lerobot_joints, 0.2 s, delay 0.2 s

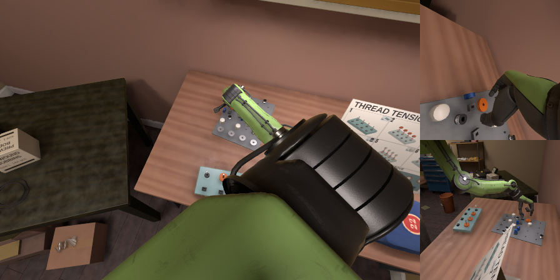R joints 7 32 70 -51 21, 479 -502 49, -14 -31 -94, 91 -40 0, 29, tips 15 16 124, 16 77 125, 6 43 74, -10 40 67. Torso joints 849. Base. Head -40 62. Camera 100 -42 785, 36 -30 -88, -64 -77 0
{"j1.pos": 7.4, "j2.pos": 31.6, "j3.pos": 70.4, "j4.pos": -50.7, "j5.pos": 20.6, "grip.pos": 30, "thumb_x.pos": 15.0, "thumb_y.pos": 16.4, "thumb_z.pos": 124.2, "index_x.pos": 15.5, "index_y.pos": 76.8, "index_z.pos": 124.9, "middle_x.pos": 6.4, "middle_y.pos": 43.4, "middle_z.pos": 74.4, "ring_x.pos": -10.0, "ring_y.pos": 40.3, "ring_z.pos": 66.6, "t1.pos": 849.1, "forward.pos": 0.0, "left.pos": 0.0, "turn_left.pos": 0.0, "pan.pos": -40.0, "tilt.pos": 62.0}

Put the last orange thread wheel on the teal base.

{"j1.pos": 8.0, "j2.pos": 31.4, "j3.pos": 68.7, "j4.pos": -49.2, "j5.pos": 20.0, "grip.pos": 30, "thumb_x.pos": 15.1, "thumb_y.pos": 16.1, "thumb_z.pos": 124.2, "index_x.pos": 15.5, "index_y.pos": 76.9, "index_z.pos": 124.9, "middle_x.pos": 5.7, "middle_y.pos": 43.4, "middle_z.pos": 74.0, "ring_x.pos": -10.0, "ring_y.pos": 40.3, "ring_z.pos": 66.8, "t1.pos": 849.0, "forward.pos": 0.0, "left.pos": 0.0, "turn_left.pos": 0.0, "pan.pos": -39.9, "tilt.pos": 62.0}
